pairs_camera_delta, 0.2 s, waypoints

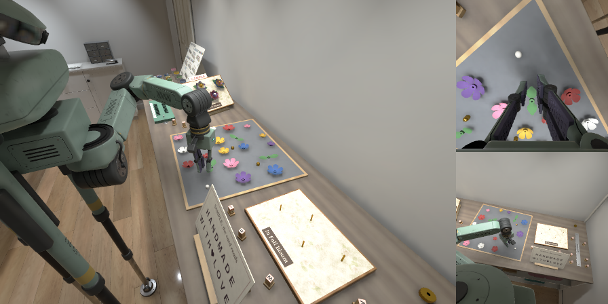R -85 51 766, 4 81 58, -96 -14 25, 18. Base. Camera 1406, -4 -81 -58

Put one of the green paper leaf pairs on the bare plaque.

position x=+2 y=-4 z=+7 grip=+22 | base forward=+0 left=+0 turn_left=+0.0
